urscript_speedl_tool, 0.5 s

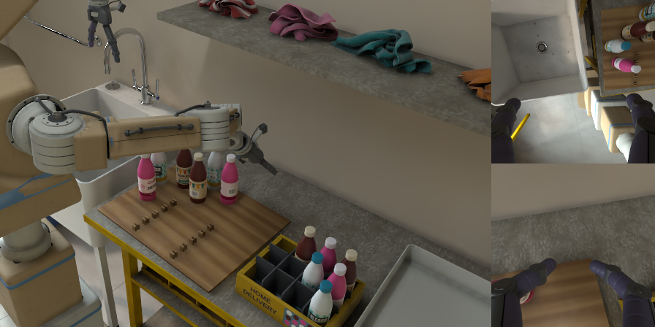R 123 827 1154, 53 74 42, 62 0 -79, 41, tips 0 -29 146, 0 28 147. L -407 597 1410, -1 100 0, 71 1 -70, 126, tips 0 75 146, 0 -74 147. Base. Camera 1051, 4 58 81, 100 -7 0

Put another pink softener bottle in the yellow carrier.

speedl(in_tool([0.000, -0.009, -0.004, -0.01, 0.00, -0.01]), a=5) # right
rq_move(173) # right
set_thumb([0.000, 0.000, 0.000]) # right
set_index([0.000, 0.000, 0.000]) # right
speedl(in_tool([-0.002, -0.011, 0.002, -0.01, 0.00, 0.00]), a=5) # left
rq_move(0) # left
set_thumb([0.000, 0.000, 0.000]) # left
set_index([0.000, 0.000, 0.000]) # left
set_base([-0.027, 0.222, -0.001])
